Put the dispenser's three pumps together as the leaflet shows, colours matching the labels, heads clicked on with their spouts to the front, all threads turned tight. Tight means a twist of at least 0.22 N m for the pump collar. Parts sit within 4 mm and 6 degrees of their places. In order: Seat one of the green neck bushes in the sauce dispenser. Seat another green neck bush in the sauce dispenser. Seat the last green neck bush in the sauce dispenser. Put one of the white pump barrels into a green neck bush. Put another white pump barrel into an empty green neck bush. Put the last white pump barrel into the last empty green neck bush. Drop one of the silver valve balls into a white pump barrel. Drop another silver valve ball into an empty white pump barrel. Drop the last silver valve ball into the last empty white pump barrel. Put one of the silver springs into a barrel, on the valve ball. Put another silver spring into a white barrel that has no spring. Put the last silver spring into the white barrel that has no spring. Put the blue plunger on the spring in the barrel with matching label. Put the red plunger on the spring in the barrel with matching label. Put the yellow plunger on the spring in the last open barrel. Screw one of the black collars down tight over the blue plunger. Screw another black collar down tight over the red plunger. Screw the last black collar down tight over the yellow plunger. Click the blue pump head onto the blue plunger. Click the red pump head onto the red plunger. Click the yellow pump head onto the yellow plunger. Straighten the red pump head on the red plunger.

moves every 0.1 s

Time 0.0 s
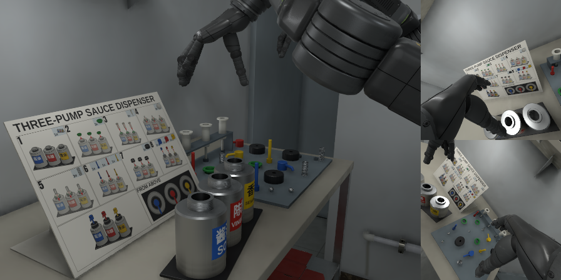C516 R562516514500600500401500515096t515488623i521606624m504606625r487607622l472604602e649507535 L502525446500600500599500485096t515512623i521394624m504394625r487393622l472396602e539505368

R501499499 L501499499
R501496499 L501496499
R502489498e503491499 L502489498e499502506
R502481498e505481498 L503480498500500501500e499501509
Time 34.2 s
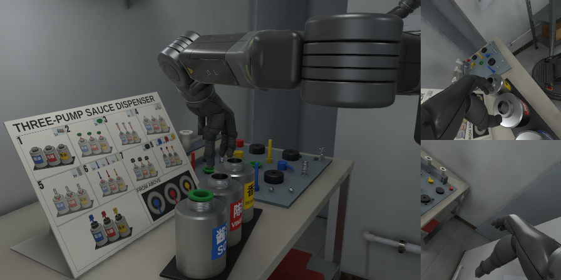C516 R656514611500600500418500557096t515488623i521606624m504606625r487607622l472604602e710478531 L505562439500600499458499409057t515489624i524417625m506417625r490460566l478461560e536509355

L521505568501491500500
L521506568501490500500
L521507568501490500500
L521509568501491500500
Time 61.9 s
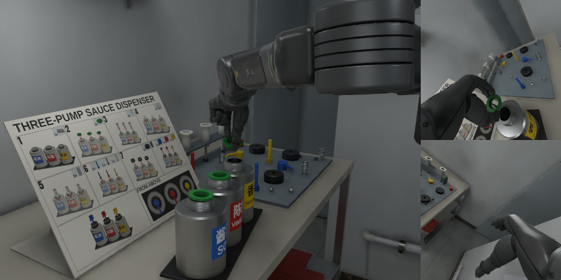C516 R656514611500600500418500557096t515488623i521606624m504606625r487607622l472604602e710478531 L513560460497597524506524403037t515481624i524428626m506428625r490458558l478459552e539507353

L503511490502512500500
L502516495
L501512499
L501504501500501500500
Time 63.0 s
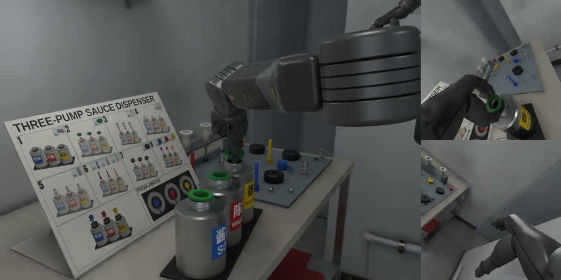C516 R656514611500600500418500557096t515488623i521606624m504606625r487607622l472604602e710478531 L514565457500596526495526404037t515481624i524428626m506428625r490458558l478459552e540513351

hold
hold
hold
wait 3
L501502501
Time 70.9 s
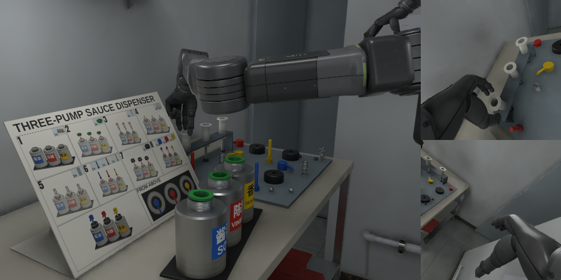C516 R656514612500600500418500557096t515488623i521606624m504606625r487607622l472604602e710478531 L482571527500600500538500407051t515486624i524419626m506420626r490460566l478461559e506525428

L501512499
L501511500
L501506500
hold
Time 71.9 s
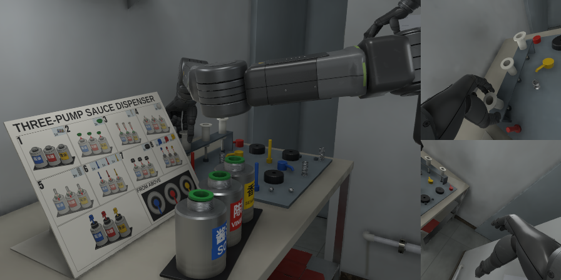C516 R656514612500600500418500557096t515488623i521606624m504606625r487607622l472604602e710478531 L482576528500600500538500407043t515482624i524424626m506425626r490460566l478461559e506527428

Lt500496500i500507500m500506500
Lt500496500i500507500m500506500
Lt500496500i500507500m500506500
Lt500496500i500508500m500506500
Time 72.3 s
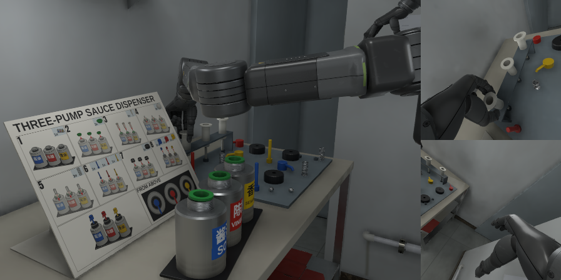C516 R656514612500600500418500557096t515488623i521606624m504606625r487607622l472604602e710478531 L482576528500600500538500407031t515478624i524431626m506432626r490460566l478461559e506527428

Lt500496500i500507500m500506500
Lt500496500i500508499m500506499
Lt500500499i500503499m500506500
Lt500497499i499504499m500502499
Lt501491498i499506498m500503498r500500499l501500499
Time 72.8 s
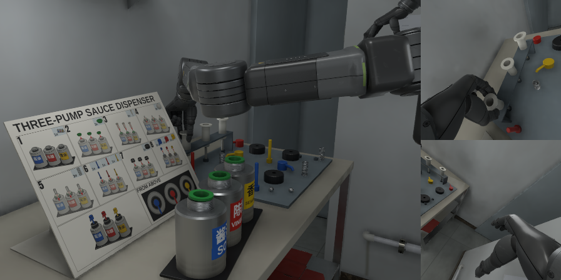C516 R656514612500600500418500557096t515488623i521606624m504606625r487607622l472604602e710478531 L482576528500600500538500407023t515476624i524437626m506438626r490460566l478461559e506527428

Lt501485497i499508498m500505497r500500497l501500497
Lt501484496i499509497m500506497
Lt501487497r500500497
L501498499499500500500m500507497r500500497l501499498
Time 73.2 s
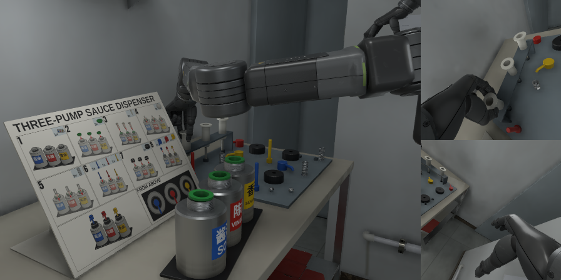C516 R656514612500600500418500557096t515488623i521606624m504606625r487607622l472604602e710478531 L482576528500600501538500407020t515472624i524438626m506438625r490460563l479461557e506527428

Ll501499498
Lr500500497l501499498
Lr500499497l500500498
L502497499
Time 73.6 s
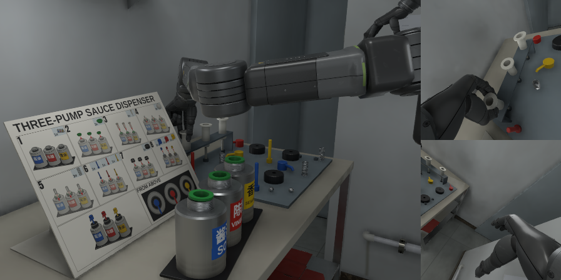C516 R656514612500600500418500557096t515488623i521606624m504606625r487607622l472604602e710478531 L482576528500600500538500407020t515473624i525438626m507438625r490460560l479460554e506526428

L501486499r500499497l500500498
L501474499
L501465498
L502462499t502488497r500499499l500499499
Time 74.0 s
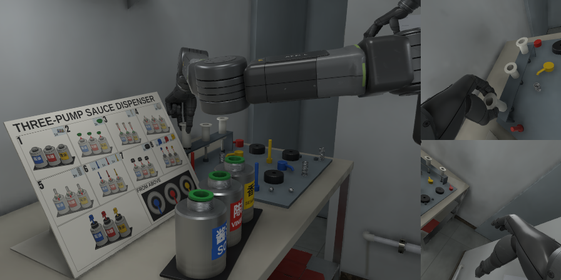C516 R656514612500600500418500557096t515488623i521606624m504606625r487607622l472604602e710478531 L482570528500600500538500407019t515472624i524438625m507438625r490459557l479460552e506524428

L502460500
L502462499e499486505
L501464491500501500500
L502467481500502500500
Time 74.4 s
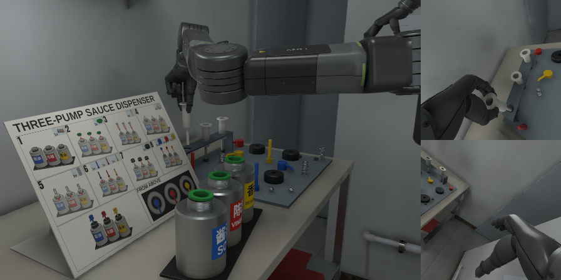C516 R656514612500600500418500557096t515488623i521606624m504606625r487607622l472604602e710478531 L482553526500600500537500407019t515472624i524438625m507438625r490458556l478459551e505519428

L505468465500504500500
L506467450500505500500
L507468439500506500500
L508472437500507499500
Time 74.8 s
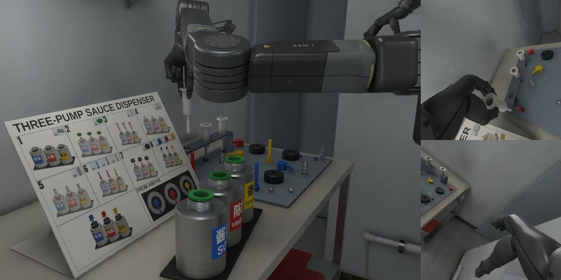C516 R656514612500600500418500557096t515488623i521606624m504606625r487607622l472604602e710478531 L484540509500600500531500405019t516472624i524438625m507438625r490458556l478459551e505516412

L509479435499507499500
L509485433499507499500
L509491432499507499500
L509495431499507499500
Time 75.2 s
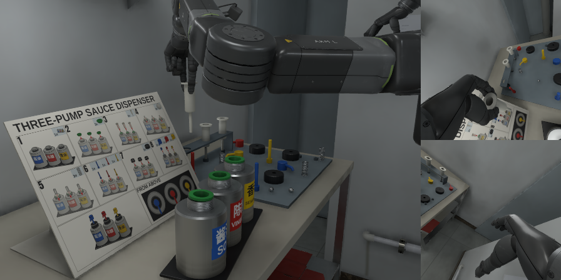C516 R656514612500600500418500557096t515488623i521606624m504606625r487607622l472604602e709479531 L487534482500600499522499402019t516472624i524438625m507438625r490458556l478459551e511512388

L509497431499508499500e530493443
L509498431500508499500e533498448
L508497431500507499500e536503451
L508498432499507499500
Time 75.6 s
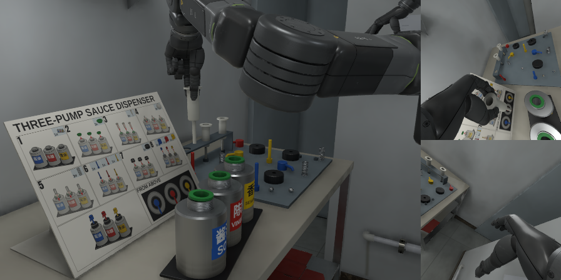C516 R656514611500600500418500557096t515488623i521606624m504606625r487607622l472604602e710478531 L491533454501600499512499401019t516472624i524438625m507438625r490458556l478459551e524511366

L509498432499508499500
L509498432499508499500
L508498432499507499500
L508500434499507500500
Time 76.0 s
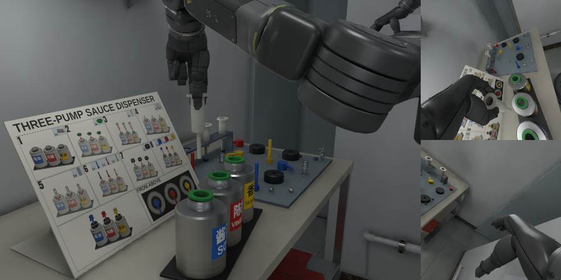C516 R656514611500600500418500557096t515488623i521606624m504606625r487607622l472604602e710478531 L494533430501600499503499400019t516472624i524438625m507439625r490458556l478459551e539513352

L507505443499506500500e530512481
L505510455499505499500
L503514473
L501516488
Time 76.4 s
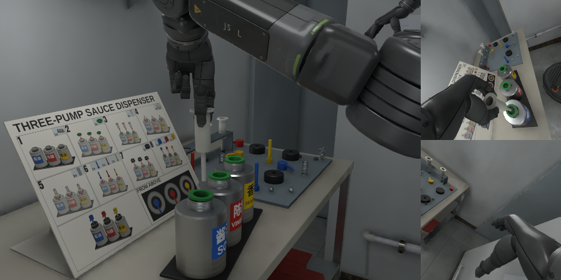C516 R656514611500600500418500557096t515488623i521606624m504606625r487607622l472604602e710478531 L496536408502600498495498400019t516472624i524438625m507439625r490458556l478459551e549517346

L500511498t501488497m499505498r499499499
hold
hold
hold
hold
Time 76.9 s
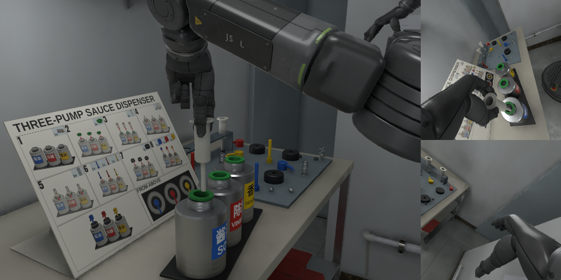C516 R656514611500600500418500557096t515488623i521606624m504606625r487607622l472604602e710478531 L496539407502600498495498400019t515472624i524438625m506438625r489457556l478459551e550518346

hold
hold
L500499503
hold
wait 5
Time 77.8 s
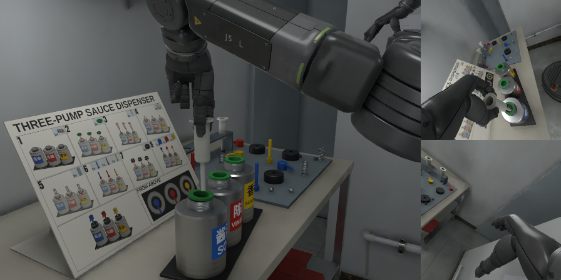C516 R656514611500600500418500557096t515488623i521606624m504606625r487607622l472604602e710478531 L496539407502600498495498400019t515472624i524438625m506438625r489457556l478459551e550518346

L500501502504500502500
L500504502507500503500
L500507502506500502500
L500510501504500501500
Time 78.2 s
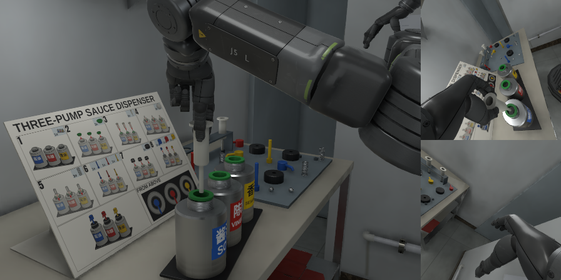C516 R656514611500600500418500557096t515488623i521606624m504606625r487607622l472604602e710478531 L496542408499600505495505400019t515472624i524438625m506438625r489457556l478459551e552521345

L500513500503500500500
L500516499504500500500
L500519496508500500500
L500521494513500500500
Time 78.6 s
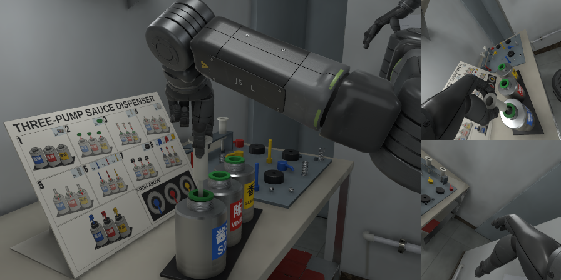C516 R656514611500600500418500557096t515488623i521606624m504606625r487607622l472604602e710478531 L495548408499599511495511401019t515472624i524438625m506438625r489457556l478459551e555526344

L501521494513500499500
L501517496511500499500t500488497i498509497
L500509499
hold
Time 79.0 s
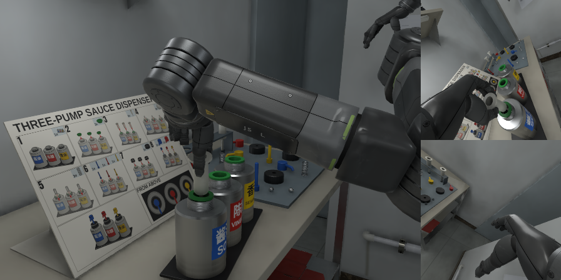C516 R656514611500600501418500557096t515488623i521606624m504606625r487607622l472604602e710478531 L496555406500596526495526404019t515472624i524439625m506438625r489457556l478459551e559535345

hold
hold
hold
L501502500
L501504500500500501500
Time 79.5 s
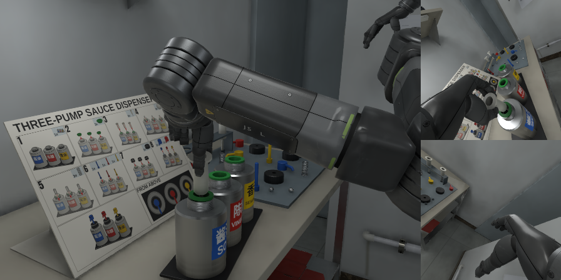C516 R656514611500600500418500557096t515488623i521606624m504606625r487607622l472604602e710478531 L496555406500597526495526404019t514472624i524439625m506438625r489457556l478459551e559535345

L500504499
L500502499
L500501499
L501500499
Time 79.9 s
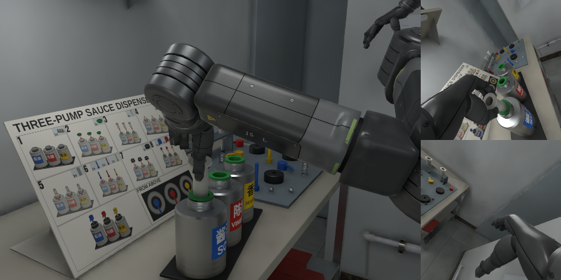C516 R656514611500600500418500557096t515488623i521606624m504606625r487607622l472604602e710478531 L495557405499597526495526404019t514472624i524439625m506438625r489457556l478459551e560536344

hold
hold
L500499504495500500500
L500500507489500501500
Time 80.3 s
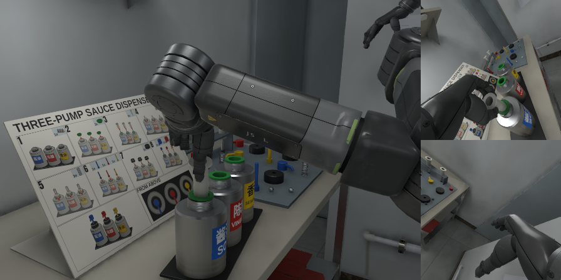C516 R656514611500600500418500557096t515488623i521606624m504606625r487607622l472604602e710478531 L496557405499597524495524403019t514472624i524439625m506438625r489457556l478459551e560535344

L501501510485500501500
L501501510485500501500
L501501508
L500501504496500500500
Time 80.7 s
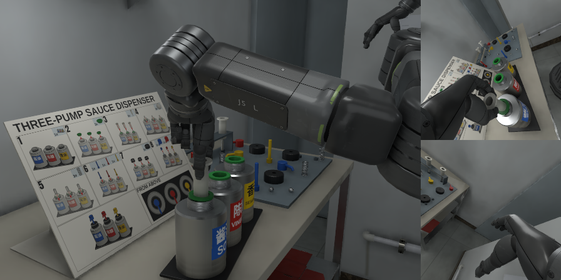C516 R656514611500600500418500557096t515488623i521606624m504606625r487607622l472604602e710478531 L496558408498600507494506400019t514472624i524439625m506438625r489457556l478459551e556528344

hold
L500500501500500500500
L501499501
hold
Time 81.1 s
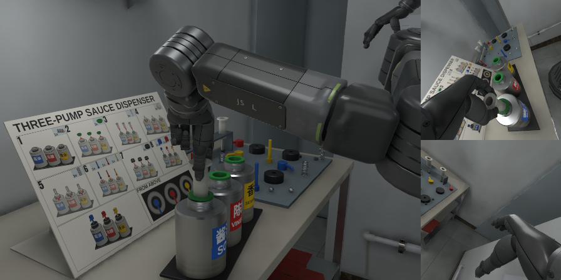C516 R656514611500600500418500557096t515488623i521606624m504606625r487607622l472604602e710478531 L496558408499600506494506400019t514472624i524439625m506438625r489457556l478459551e556528344

hold
hold
L501508501
L501516501
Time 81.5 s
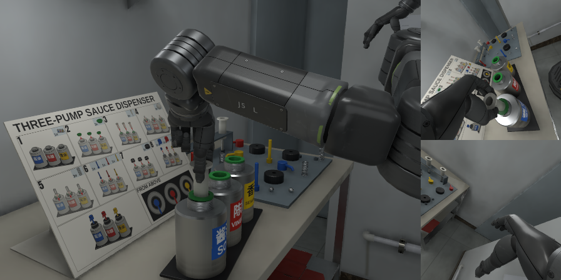C516 R656514611500600500418500557096t515488623i521606624m504606625r487607622l472604602e710478531 L496559408498600506494506400019t514472624i524439625m506438625r489457556l478459551e556528344

L500520501500500501500
L500517501
L501511501
hold
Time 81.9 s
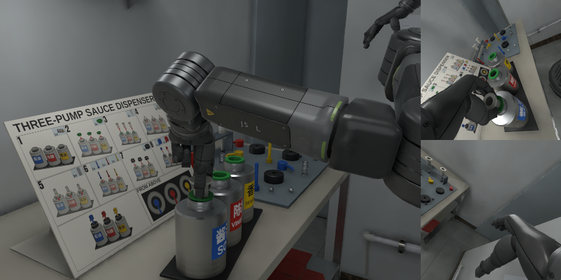C516 R656514611500600500418500557096t515488623i521606624m504606625r487607622l472604602e710478531 L496566408498600506494506400019t514472624i524439625m506438625r489457556l478459551e558531344

hold
Lt502491498i498507498m500504499
Lt501497500i499502500m500501500
Lt500501500i500499500m500499500
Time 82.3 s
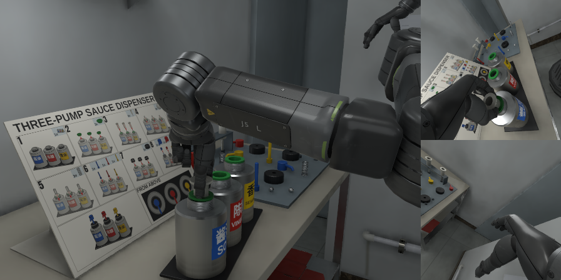C516 R656514611500600500418500557096t515488623i521606624m504606625r487607622l472604602e710478531 L496566408498600506494506400020t514473624i524437626m506438625r489457556l478459551e558531344

Lt500502500
Lt500502500i500499500m500498500
Lt500502500i500498500m500498500
Lt500505500i500492500m500493500r500501501l500501501
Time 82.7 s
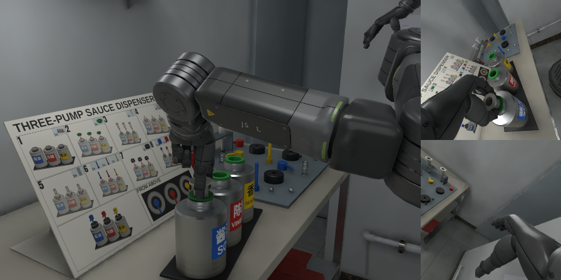C516 R656514611500600500418500557096t515488623i521606624m504606625r487607622l472604602e710478531 L496566408498600506494506400025t514475624i524435626m506435625r489457556l478459551e558531344

Lt501511501i500486500m500487500r500501502l501502503
Lt501512501i500487500m500487500r500502506l501502505
Lr500501504l501501503
Lt500503500l500500502
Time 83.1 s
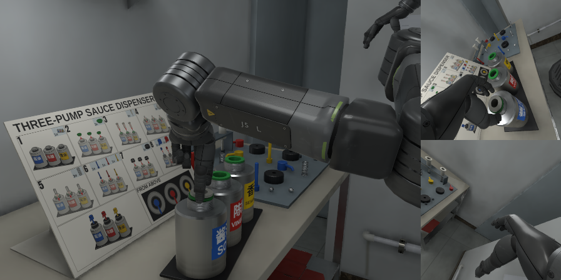C516 R656514611500600500418500557096t515488623i521606624m504606625r487607622l472604602e710478531 L496566408498600506494506400050t515487625i524422626m506422625r490459561l479461555e558531344

Lt500499500m501499500r501502503l500500502
hold
Lr500501503
Lm500499500l500500502
Lr500499501
Lr500499501
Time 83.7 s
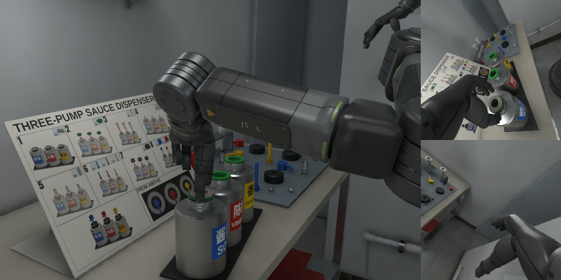C516 R656514611500600500418500557096t515488623i521606624m504606625r487607622l472604602e710478531 L496566408498600506494506400049t515486625i524421626m507421625r490461564l478461558e558531344

Lr500499501l501500501
L500494501t500501500i500499500m500499500r500499501
L500484502e496497501
L500478509499499500500i500499500e492494502
L501480522e489494503
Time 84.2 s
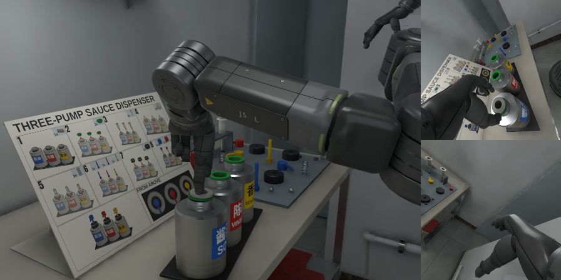C516 R656514611500600500418500557096t515488623i521606624m504606625r487607622l472604602e710478531 L496562409497600506495506400051t515486625i524420626m506420625r490460566l479461559e556529344

L501486538499498500500e481493507
L500491554500497500500
L501496565499497499500
L501499570499497499500
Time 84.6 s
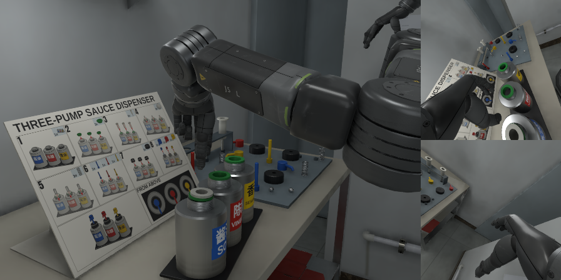C516 R656514611500600501418500557096t515488623i521606624m504606625r487607622l472604602e710478531 L496558428498600504498504400051t515486625i524420626m506420625r490460566l479461559e546526349

L501501571500496500500e457489529
L501501570500496500500e457489533
L501500569500496500500e457489539
L501500570500496500500
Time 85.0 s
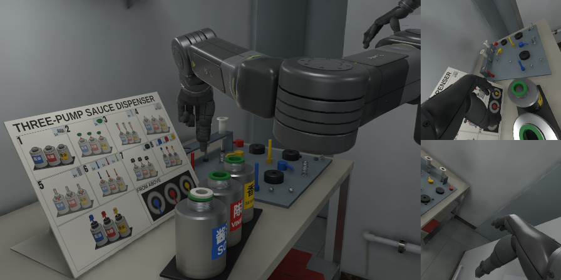C516 R656514611500600501418500557096t515488623i521606624m504606625r487607622l472604602e710478531 L496558456499600503503503400051t515486625i524420626m506420625r490460566l479461559e528520362

L501500570500496501500
L501501570500496501500
L501501570500496500500
L501500569500496500500
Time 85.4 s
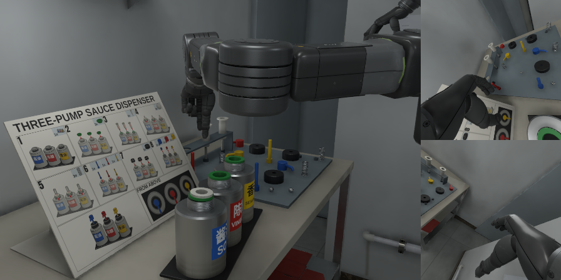C516 R656514611500600500418500557096t515488623i521606624m504606625r487607622l472604602e710478531 L496559485499600502509502400051t515486625i524420626m506420625r490460566l479461559e513515384

L500500568500496500500
L500500568500496500500
L500500569500496501500
Re500500499 L501499569500496501500e494492569
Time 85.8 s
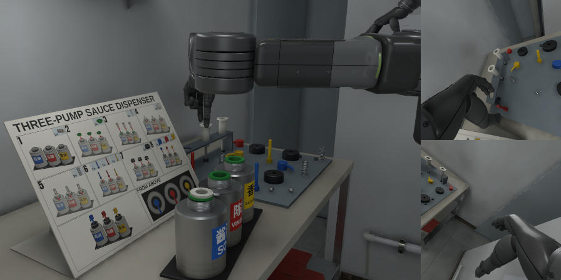C516 R656514612500600500418500557096t515488623i521606624m504606625r487607622l472604602e710478531 L496560513500600501514501401051t515486625i524420626m506420625r490460566l479461559e505513410

L500500569500496501500e500491571
L500499568500496500500
L500503563500496500500
L500507554500497501500
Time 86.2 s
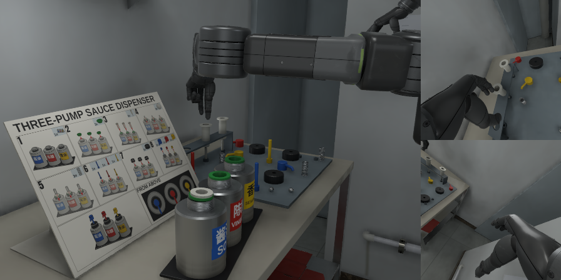C516 R656514612500600500418500557096t515488623i521606624m504606625r487607622l472604602e710478531 L497561540501600500519500402051t515486625i524420626m506420625r490460566l479461559e507511438

L499512540500498501500
L499514522
L498512508
L499506501
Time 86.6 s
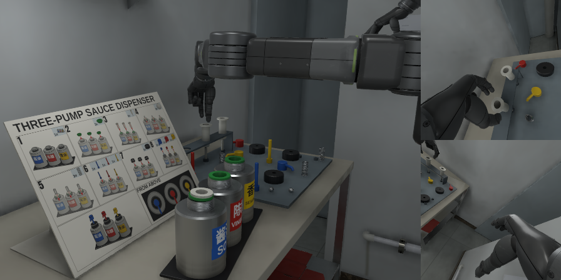C516 R656514612500600500418500557096t515488623i521606624m504606625r487607622l472604602e710478531 L497566552500600499520499402051t515486625i524420626m506420625r490460566l479461559e511513450

L499501499
hold
hold
hold
